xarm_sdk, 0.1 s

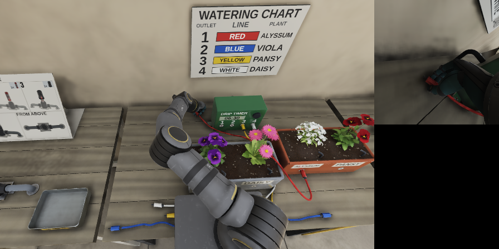R 607 72 853, 11 5 -99, 50 -86 1, 13, tips 13 26 105, 20 51 105, 6 53 105. Base. Head -3 53. Camera 13 156 1558, 60 -3 -80, -5 -100 0
arm.set_servo_cartesian([607.1, 72.0, 852.6, 179.2, -7.1, 30.3])
arm.set_gripper_position(142)
arm.move_thumb(12.9, 26.2, 104.6)
arm.move_index(20.5, 51.4, 105.5)
arm.move_middle(5.6, 53.1, 104.8)
base.move(0.0, 0.0, 0.0)
head.move(-2.8, 53.4)

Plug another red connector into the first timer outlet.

arm.set_servo_cartesian([607.1, 72.3, 851.9, 179.3, -7.1, 30.2])
arm.set_gripper_position(134)
arm.move_thumb(13.0, 24.9, 104.5)
arm.move_index(19.4, 51.8, 105.3)
arm.move_middle(5.6, 49.2, 105.3)
base.move(0.1, 0.0, 0.0)
